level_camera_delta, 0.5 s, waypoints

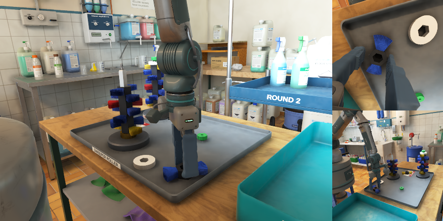R 28 273 495, 0 100 1, -23 -1 97, 55. Camera 303, -1 28 96, 100 4 0

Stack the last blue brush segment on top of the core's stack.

R500507501500500500460
